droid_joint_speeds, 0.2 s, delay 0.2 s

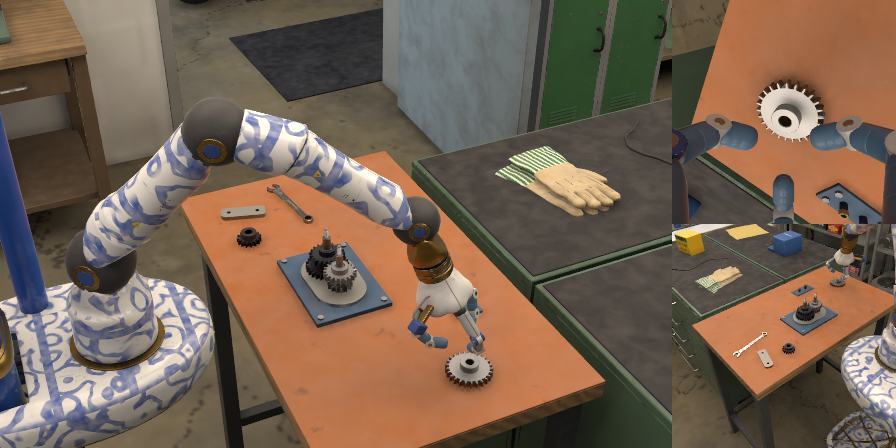R joints 38 35 15 93 -15 35 -112, 577 -271 68, 30 -16 -94, -7 98 -18, 46, tips 0 -31 133, 27 15 132, -27 15 132. Torso joints 509. Base. Camera -28 -1233 1078, 31 76 -57, 92 -39 -2

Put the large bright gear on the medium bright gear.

[-0.10, 0.59, 0.00, -0.94, 0.04, 0.93, -0.11, 0.68, 0.000, 0.000, 0.000, 0.000, 0.000, 0.000, 0.000, 0.000, 0.000, 0.000, 0.000, 0.000, 0.00]
